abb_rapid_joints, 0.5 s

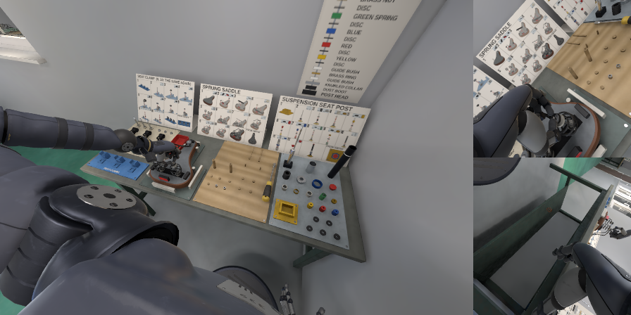R joints -50 12 -5 99 125 -31 134, 229 -164 702, 95 -2 -30, -5 98 -22, 96, tips 15 -12 123, 21 106 124, 4 106 125, -13 107 122, -28 104 102. L joints 34 112 -76 117 82 -10 10, 342 504 922, 0 0 -100, -100 9 0, 0, tips 17 -36 107, 19 -58 108, 6 -43 74, -10 -40 66, -21 -39 60. Torso joints 740. Head 32 49. Camera 117 41 1449, 56 35 -75, 52 -85 0
T_ROB_R: MoveAbsJ [-49.9,11.9,-5.1,99.4,125.4,-31.2,134.5], vmax, fine, tool0;
T_ROB_R: g_MoveTo 96.0;
T_ROB_R: Set_thumb [15.0,-12.1,123.1];
T_ROB_R: Set_index [21.1,105.7,124.2];
T_ROB_R: Set_middle [4.0,106.3,125.3];
T_ROB_R: Set_ring [-12.5,106.7,121.6];
T_ROB_R: Set_little [-28.1,104.4,102.2];
T_ROB_L: MoveAbsJ [33.9,112.1,-76.2,116.9,81.7,-9.7,9.8], vmax, fine, tool0;
T_ROB_L: g_MoveTo 0.0;
T_ROB_L: Set_thumb [17.4,-36.0,106.9];
T_ROB_L: Set_index [18.8,-57.6,108.2];
T_ROB_L: Set_middle [5.8,-43.2,74.3];
T_ROB_L: Set_ring [-9.5,-40.2,65.7];
T_ROB_L: Set_little [-21.3,-39.0,59.7];
Set_torso [740.1];
Set_head [31.6,48.7];

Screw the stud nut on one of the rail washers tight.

T_ROB_R: Set_thumb [14.9,-12.0,123.1];
T_ROB_R: Set_ring [-12.6,106.7,121.6];
T_ROB_L: MoveAbsJ [52.9,111.2,-89.7,121.2,49.3,-21.9,47.9], vmax, fine, tool0;
T_ROB_L: Set_thumb [18.3,-40.9,103.1];
T_ROB_L: Set_index [19.4,-50.2,104.8];
T_ROB_L: Set_middle [5.8,-43.2,71.3];
T_ROB_L: Set_ring [-9.5,-40.2,62.7];
T_ROB_L: Set_little [-20.3,-39.0,56.5];
